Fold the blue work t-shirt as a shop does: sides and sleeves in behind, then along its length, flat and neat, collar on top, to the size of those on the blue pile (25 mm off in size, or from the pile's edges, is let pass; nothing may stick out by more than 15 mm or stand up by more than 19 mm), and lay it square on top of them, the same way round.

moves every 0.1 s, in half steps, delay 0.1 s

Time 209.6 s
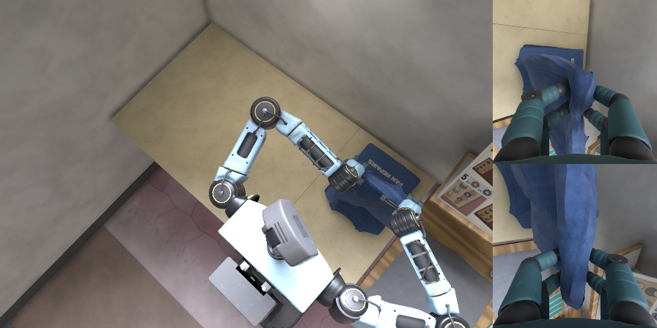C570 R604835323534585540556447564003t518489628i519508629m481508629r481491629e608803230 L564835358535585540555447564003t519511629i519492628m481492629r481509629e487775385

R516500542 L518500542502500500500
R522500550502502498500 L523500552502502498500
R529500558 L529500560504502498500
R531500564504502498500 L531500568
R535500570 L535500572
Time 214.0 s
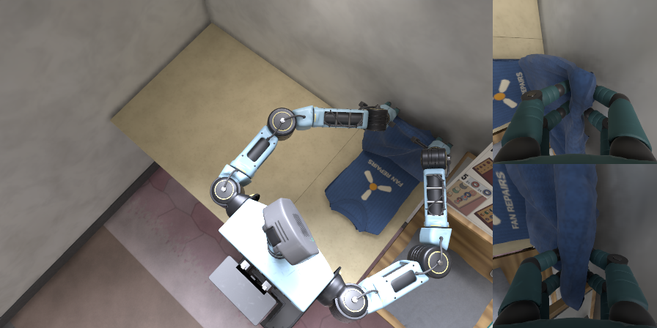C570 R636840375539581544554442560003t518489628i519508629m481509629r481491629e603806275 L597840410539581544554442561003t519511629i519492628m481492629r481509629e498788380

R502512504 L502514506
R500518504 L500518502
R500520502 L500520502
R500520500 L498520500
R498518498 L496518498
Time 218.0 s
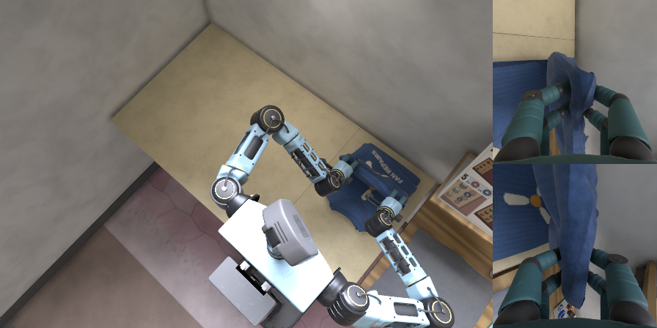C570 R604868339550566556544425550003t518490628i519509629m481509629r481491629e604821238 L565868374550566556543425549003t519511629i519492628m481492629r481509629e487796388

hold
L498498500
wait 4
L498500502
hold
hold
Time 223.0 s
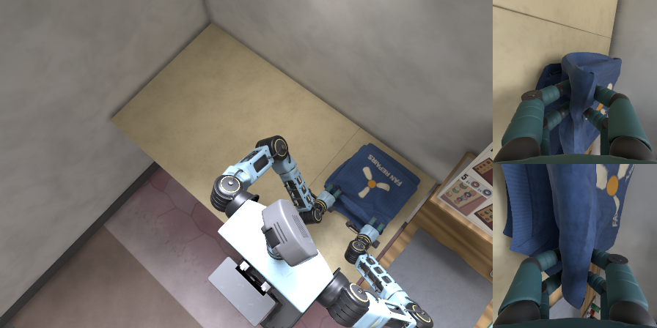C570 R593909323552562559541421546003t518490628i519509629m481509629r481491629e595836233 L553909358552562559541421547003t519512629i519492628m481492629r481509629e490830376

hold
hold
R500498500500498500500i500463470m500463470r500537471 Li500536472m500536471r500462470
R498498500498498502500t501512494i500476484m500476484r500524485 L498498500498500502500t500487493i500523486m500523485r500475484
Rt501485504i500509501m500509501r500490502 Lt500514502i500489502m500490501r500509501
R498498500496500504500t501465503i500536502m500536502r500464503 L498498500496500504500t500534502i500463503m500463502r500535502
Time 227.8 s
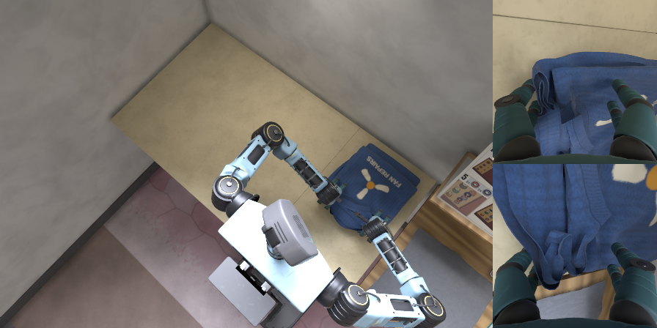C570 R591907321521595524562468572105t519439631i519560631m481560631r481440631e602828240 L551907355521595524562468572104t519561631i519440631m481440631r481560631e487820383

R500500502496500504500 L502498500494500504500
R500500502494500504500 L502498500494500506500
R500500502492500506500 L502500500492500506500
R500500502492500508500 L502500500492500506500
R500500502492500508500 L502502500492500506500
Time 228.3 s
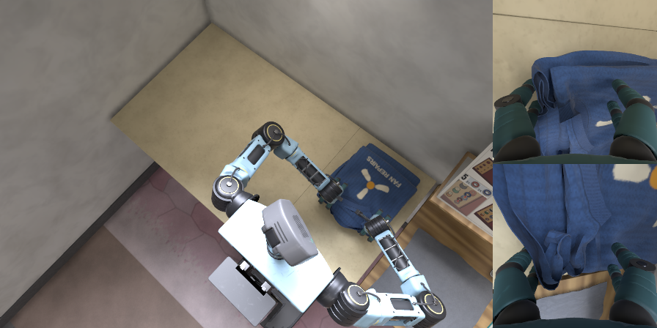C570 R591908321518596520563473573105t519439631i519560631m481560631r481440631e602827241 L552907355517596520563473573104t519561631i519440631m481440631r481560631e487819383

R500500502492500508500 L502502502490500508500
R500500502490500508500 L502502502490500508500
R500502502490500508500 L502502500490500508500
R500502502490500508500 L502502500490500508500
R500504500490500508500 L500504498490500508500
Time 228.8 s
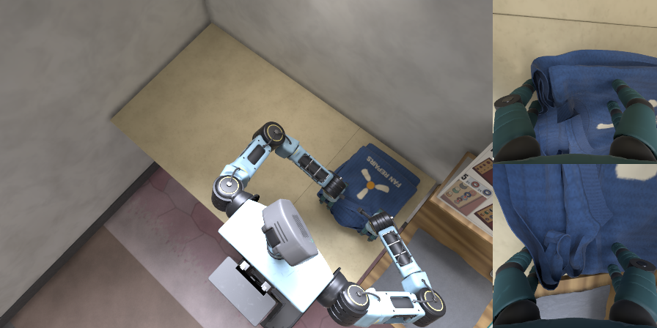C570 R591908322512598514564481574105t519439631i519560631m481560631r481440631e602827244 L553908355512598514564481574105t519561631i519440631m481440631r481560631e487819383

R498504500490500508500 L500504500490500508500
R498504500490500508500 L500504500490500508500
R498504502490500508500 L500504500490500510500
R500504502488500510500 L500506500488500510500
R500504500
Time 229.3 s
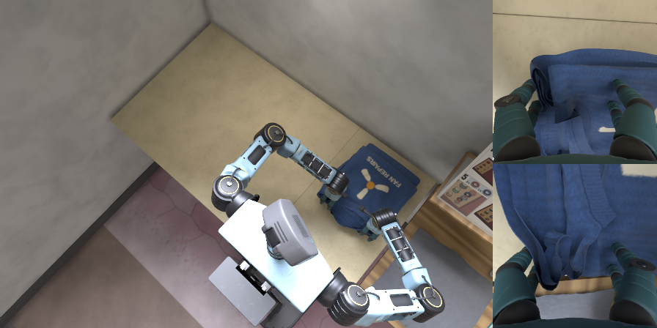C570 R591909322507600507565490575105t519439631i519560631m481560631r481440631e602828247 L553909355506600507565490575105t519561631i519440631m481440631r481560631e488820382

R498502500 L498502500494500504500
R498500500498500502500
hold
hold
hold
R496502496498500500500 L496502496
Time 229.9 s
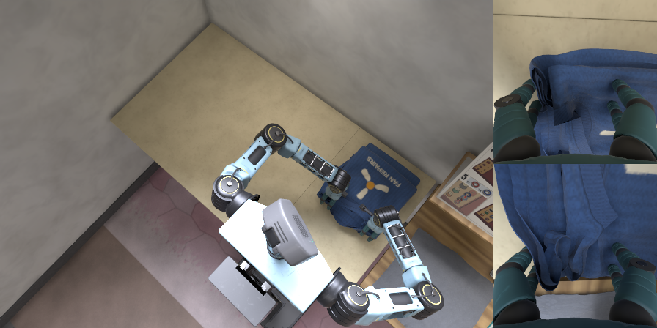C570 R591910322503600504566495575105t519439631i519560631m481560631r481440631e602828249 L553910355503600504565495575105t519561631i519440631m481440631r481560631e489820382

R494504492498500502500 L494504494498500502500
R490504488 L490506490
R488504486498500502500e502496500 L488504488496500502500
R486502484498500502500 L484502484
R484502482 L482500482498500502500
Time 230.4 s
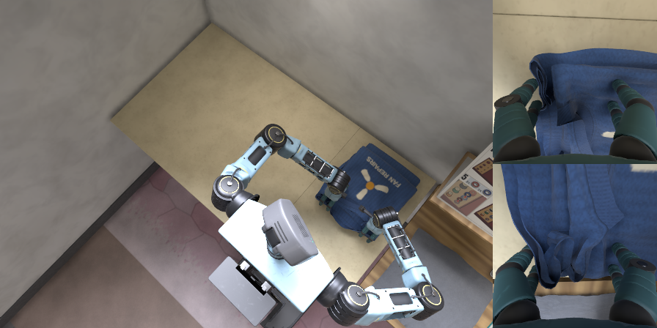C570 R590910320502600503566496575105t519439631i519560631m481561631r481440631e602828248 L552910354502600503565496576105t519561631i519440631m481440631r481560631e489821381

R480500478498500502500 L480500478
R478500476 L478500476498500502500
R476500476 L476500474e498498502
R476500474498500500500 L476502476
R476500474m500499501 L476500476
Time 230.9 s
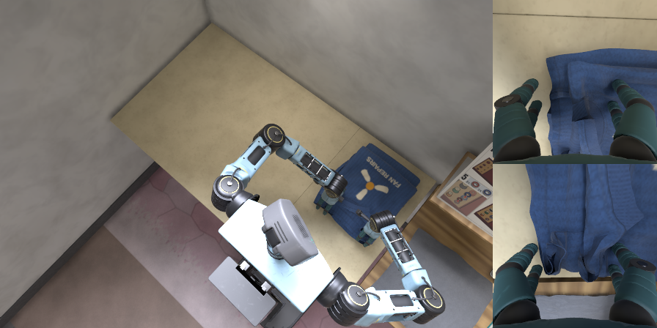C570 R587911316502600502566497575105t519439631i519561631m481561631r481440631e602828246 L548911349501600502565498576105t519561631i519440631m481440631r481560631e488821382

R476500474 L476500476
R476500474 L476500474
R476500474 L476500472
R474500472m500498500 L476500472
R474500472m500498500 L474500472
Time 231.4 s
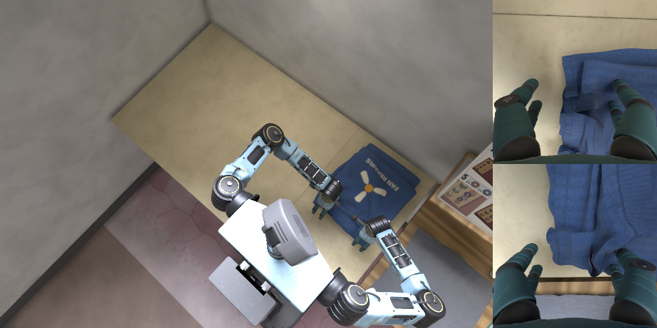C570 R582911311502600502566498575106t519439631i519561631m481561631r481440631e602827243 L544911345502600501565498576105t519561631i519440631m481440631r481560631e487821382

R474500472m500498500 L474502472
R476502472m500499500 L474502472
R476502472m500501500 L474500472
R474500472m500501500 L474500472
R474500472 L474500472
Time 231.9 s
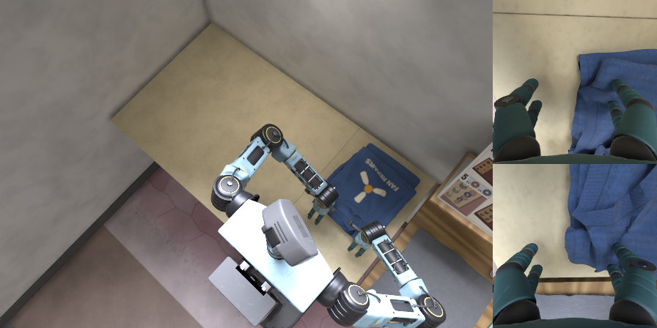C570 R578911306502600502566498575106t519439631i519561631m481560631r481440631e601828239 L539911339501600501566498575105t519561631i519440631m481440631r481560631e486822382

R474498472 L474500472
R472498470 L474498472
R472498470i500498501 L474498472502500500500
R474498470502500498500 L474496472502500498500
R474496472504500498500 L474496470504500496500
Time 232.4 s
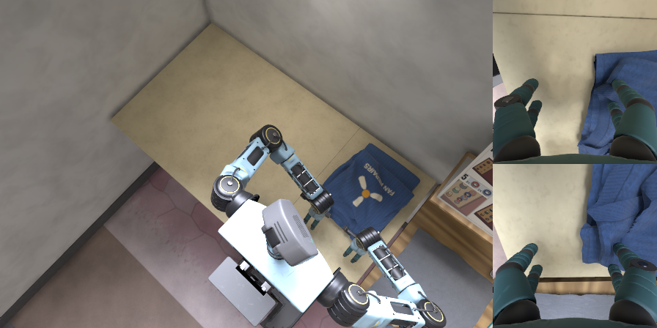C570 R573911300502600502566498575107t519439631i519562631m481561631r481440631e601827235 L534911334501600502565498576105t519561631i519440631m481440631r481560631e485824382

R476494474506500496500i500497501 L476494472504500496500
R478490476506500494500i500499500 L478490476506500494500
R480484478508500492500 L480484478508500494500
R480476480510500492500 L480476480510500492500e510492500
R484468482512500490500e504484478 L484470484512500490500
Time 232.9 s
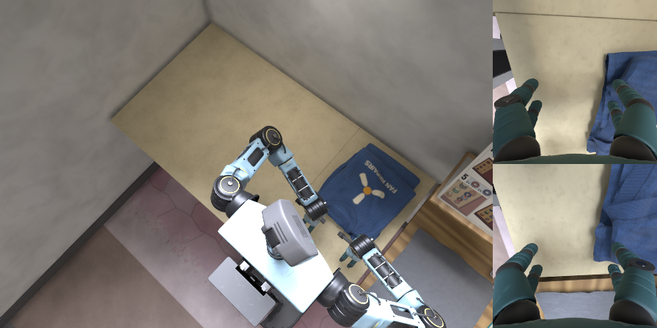C570 R569909296505600506565492575105t519439631i519560631m481561631r481440631e600827231 L530909329505600506565492575105t519561631i519440631m481440631r481560631e485825382

R486464486514500488500 L486464486514500488500
R490462490514500488500 L490464490514500488500
R492464494512500488500 L492464494514500488500
R496464496512500488500 L496464496514500488500
R496466498512500488500 L496466496512500488500
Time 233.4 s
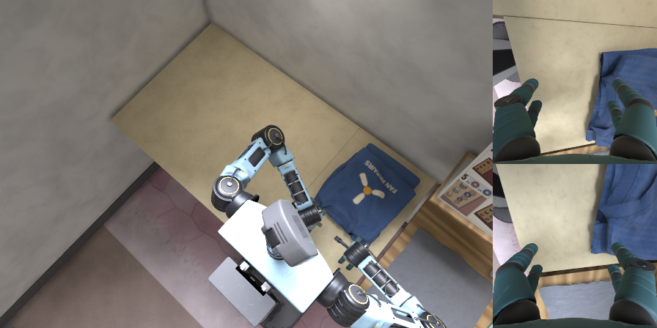C570 R567902294513598515564481574105t519439631i519560631m481561631r481440631e601824226 L529903327513598515564481574105t519561631i519440631m481440631r481560631e487823382

L498474498510500492500
R496486500
R498494500
hold
hold
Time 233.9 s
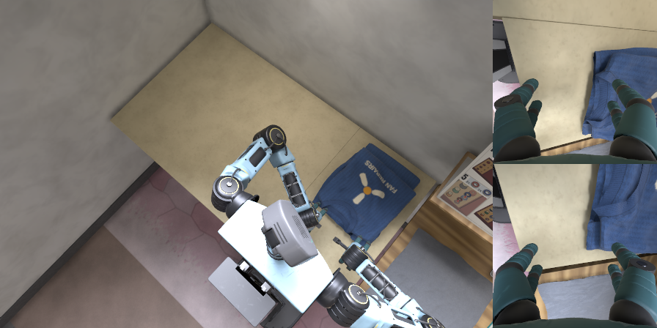C570 R567899294517597519563474573105t519439631i519560631m481561631r481440631e600823224 L529899327517597520563474573105t519561631i519440631m481440631r481560631e488821382

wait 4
L496502498
hold
hold
L498500500
hold
hold
R500486502 L500486502
R502472506 L502472506
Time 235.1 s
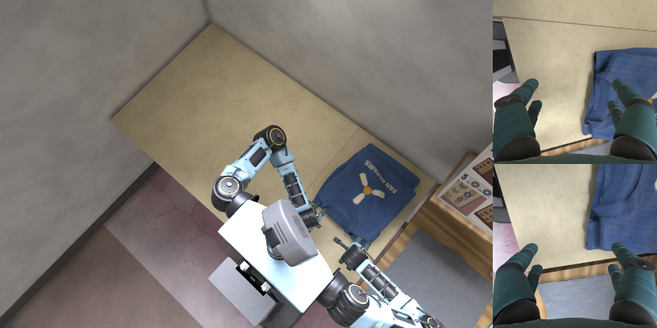C570 R567899294517597519563474573105t519439631i519560631m481561631r481440631e600823224 L529899327517597520563474573105t519561631i519440631m481440631r481560631e488822381

R504456512 L506456512
R508446516 L508448518
R516434524 L514434526
R524424532498500502500 L518424534498500502500
R532412540 L526412544496500504500
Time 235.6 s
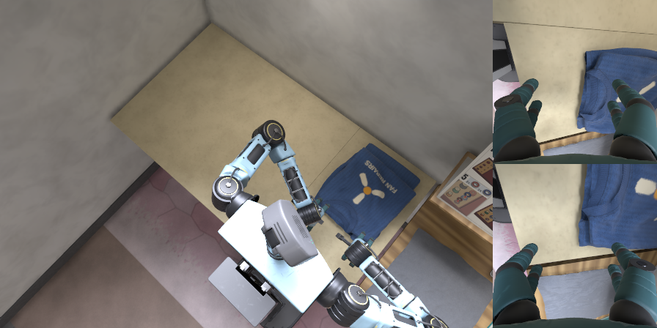C570 R569889296517597519563475573105t519439631i519560631m481561631r481440631e602821224 L531890330517597520563474573105t519561631i519440631m481440631r481560631e487817384

R538406548496500504500 L533406554496500504500
R545400554496500504500e522462534 L537402562494500504500
R549400558494500504500 L539400566494500504500
R551402558494500504500 L539404566494500504500
R549408558494500504500 L539410566496500504500
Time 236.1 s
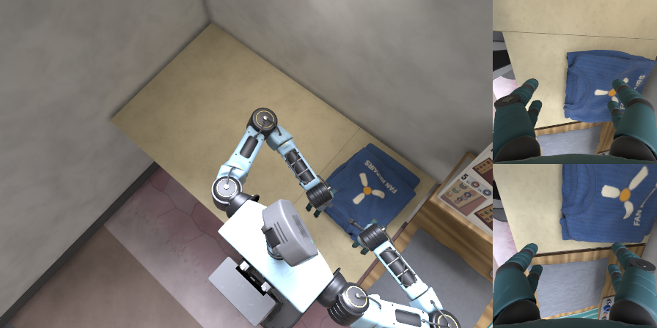C570 R578871306514598516564478574105t519439631i519560631m481561631r481440631e605814229 L537871341514598516564479574105t519561631i519440631m481440631r481560631e482806390

R549418558496500504500 L539418566496500504500
R549426558 L541426568
R553432557498500502500 L541432570496500502500
R553436559498500502500 L543436572498500502500
R553442559498500502500 L541442570498500502500
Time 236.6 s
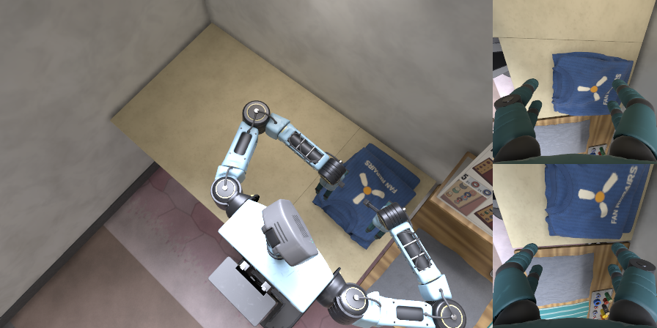C570 R588856318512598513565482574105t519439631i519560631m481561631r481440631e608810238 L546856354511598513565483574105t519561631i519440631m481440631r481560631e478797392

R551446558498500502500 L539446568498500502500
R547452552498500502500 L535454560498500502500
R538458546498500502500 L529460552498500502500e504476498
R530466536 L522466542e504480498
R522474526498500500500 L516474532498500502500
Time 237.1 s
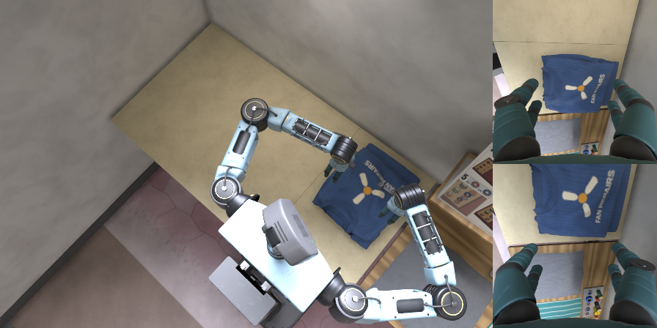C570 R598846328509599511565486575105t519439631i519560631m481561631r481440631e609807248 L553847367509599511565485575105t519561631i519440631m481440631r481560631e478793392

R512484516 L510482520
L504490510
hold
hold
R498498498
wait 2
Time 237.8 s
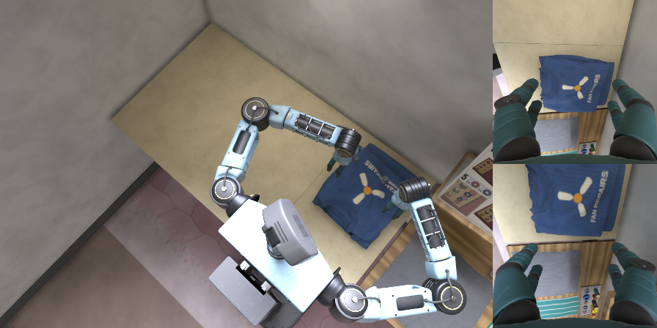C570 R600844331509599510565486575105t519439631i519560631m481561631r481440631e609806252 L555844370509599510565487575105t519561631i519440631m481440631r481560631e479791392

hold
R498502500 L498502500
R498512500e500508502 L498512500e500514500
R498526500e500522502 L496526498e500528500
R498542498e500538500 L496544498e500544500
R498558498e500550500 L498558498e500554500
R498562498e500558500 L498562500e500560500
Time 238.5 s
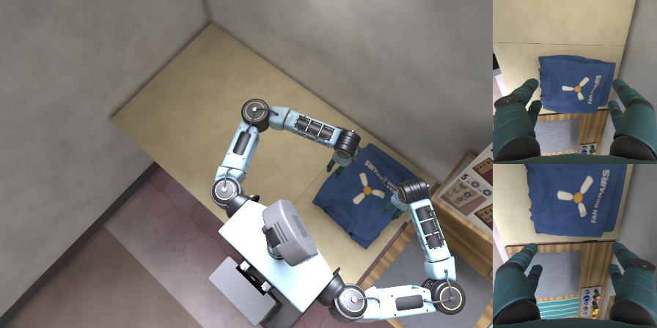C570 R600847331509599510565486575105t519439631i519560631m481561631r481440631e609808252 L555847370509599510565486575105t519561631i519440631m481440631r481560631e478794392

R498564498e500562502 L498564500e500562500
R498562498e500564502 L498562500e500564500
R496560498e500564502 L498560498e500564500
R496560500e500564502 L498560498e500564500
R498560500e500564502 L498562498e500564500
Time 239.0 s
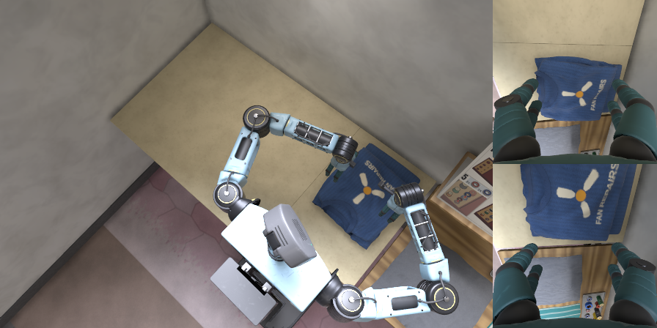C570 R600860331509599510565486575105t519439631i519560631m481561631r481440631e609820252 L555860370509599510565486575105t519561631i519440631m481440631r481560631e478806392

R498560500e500564502 L498560498e500564500
R498564500e500564502 L498562500e500564500
R498562498e500564502 L498562500e500564500
R498558498e500562502 L498558500e500562500
R498546498e500556504 L498548498e500556500
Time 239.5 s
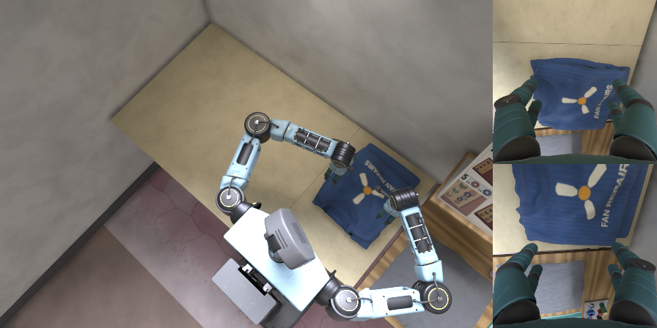C570 R600872331509599510565486575105t519439631i519560631m481561631r481440631e609832252 L555872370509599510565486575105t519561631i519440631m481440631r481560631e478819392

R498532500e500542504 L498532498e500540500
hold
hold
hold
R498500498
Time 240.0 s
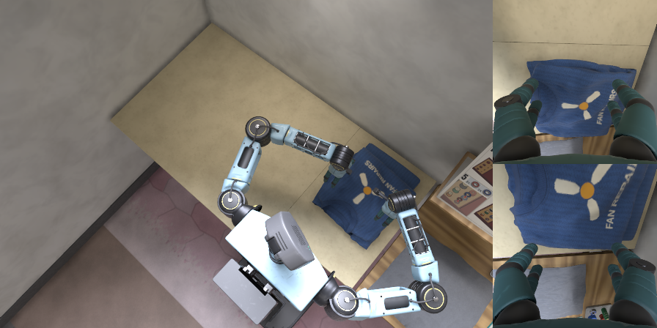C570 R600879331509599510565486575105t519439631i519560631m481561631r481440631e609840252 L555879370509599510565486575105t519561631i519440631m481440631r481560631e479826392

hold
hold
R496516502498502502500 L506516500498502500500
R496534504498504504500 L514532500498504502500
R496548506496506504500 L522546500496506502500
R496552508496506504500 L524552500496506504500
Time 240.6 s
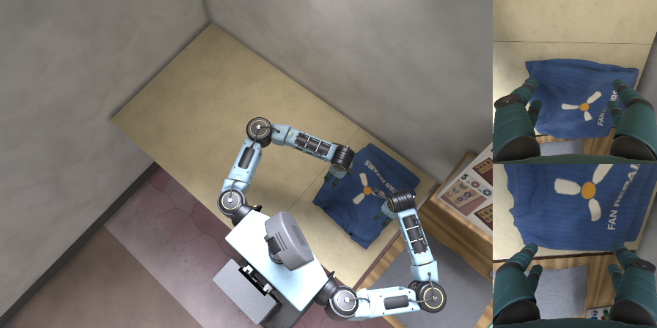C570 R600881332508599509566488574105t519439631i519560631m481561631r481440631e609841252 L556881370508599509566487574105t519561631i519440631m481440631r481560631e479827391

R496552508494506504500 L524552498494506504500
R494550508494506504500 L522550496494506504500
R494548508496504504500 L520550496496504504500
R496548508496504504500 L520548496496504504500
R496548508496504504500 L518548498496504504500
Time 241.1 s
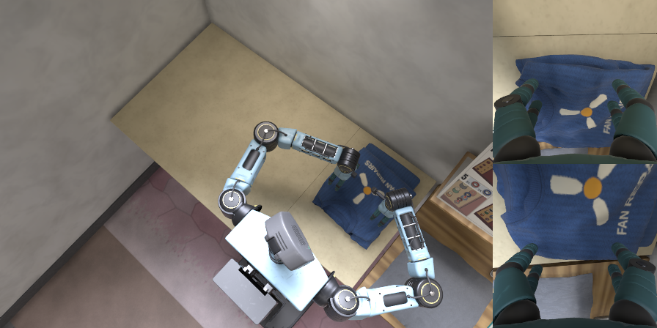C570 R599892333505600505569492572105t519439631i519560631m481561631r481440631e608845255 L561892370505600506569492572105t519561631i519440631m481440631r481560631e485832389

R496548506496504504500 L518546498496506504500
R496546506496504504500 L516548498496504502500
R496546506496504504500 L516546498496504502500
R496546506496504504500 L514546498496504504500
R496546506496504504500 L514544498496504504500
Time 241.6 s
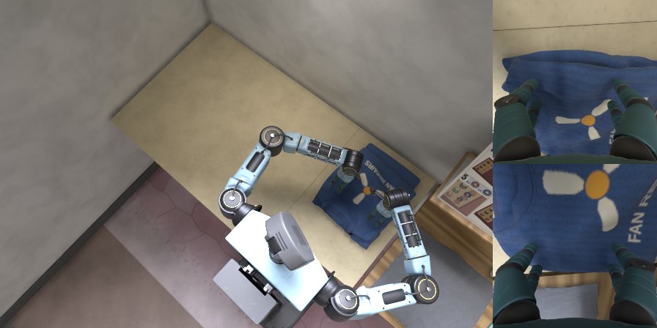C570 R599901335502600502571497570105t519439631i519560631m481561631r481440631e607848257 L565901370502600502571497570105t519561631i519440631m481440631r481560631e489837387

R498542504496504504500 L512542498
R498536504 L508538498498502502500
R498530502 L504530498
R498524500 L500526498
R498520500 L498520500
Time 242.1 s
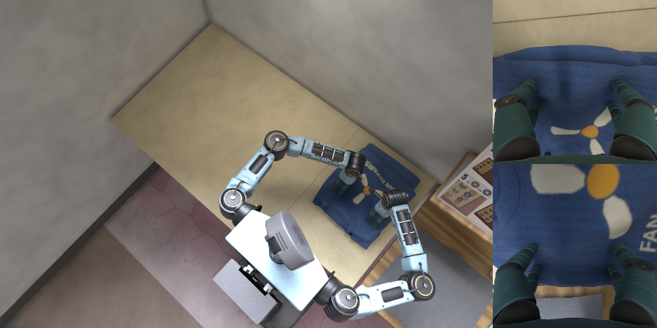C570 R599909336500600500573500569105t519439631i519560631m481561631r481440631e605852259 L567909369500600500573500569105t519561631i519440631m481440631r481560631e493841384

R498516500 L498516500
hold
hold
hold
Lt499499501i500499500
hold
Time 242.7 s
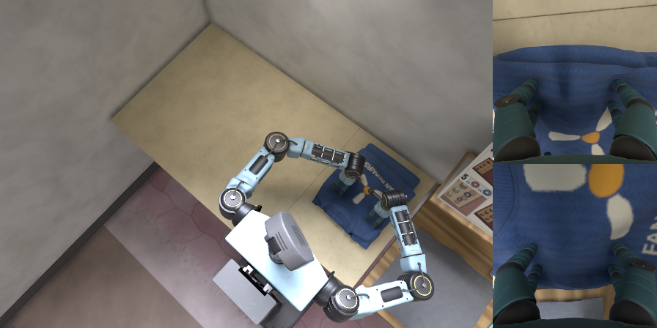C570 R599911336500600500573499569105t519439631i519560631m481561631r481440631e605853259 L567911369500600501573499569105t519561631i519440631m481440631r481560631e493843383

Ri500501500
Rm500499500
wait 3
Lt501500500
hold
Rt500501501 Lr500501500
R498502498 L498504500t500500499
R498506498i500499500 L498506500
R498510498e500498502 L498510500
R498512500 L498510498t500499500
L498510498
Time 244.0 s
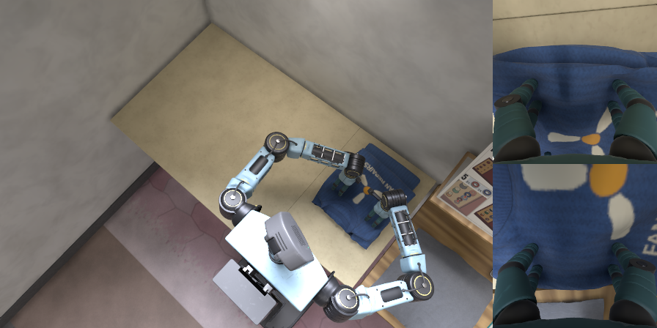C570 R599912336500600500573500569105t519440632i519560631m481561631r481440631e605853259 L567912369500600501573499569105t519561631i519439631m481440631r481561631e493843383

hold
Rt500500499 L498506500
hold
Lm500500501
Lt500499501
Li500501500
Ri500500501m500498501
Lr500500501
hold
